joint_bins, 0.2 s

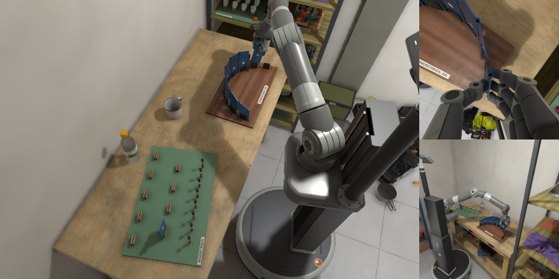R joints 58 58 -33 60 18 79 -40, 303 -699 162, 17 -5 -98, 26 -96 9, 0, tips 0 -12 175, 30 8 177, 0 8 177, -30 7 178. Torso joints 860. Base. Camera 361 697 1338, 9 -55 -83, -99 -15 0

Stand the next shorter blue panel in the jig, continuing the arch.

128 131 129 128 131 124 129 0 128 128 128 128 128 128 128 128 128 128 128 128 128 128 128 128
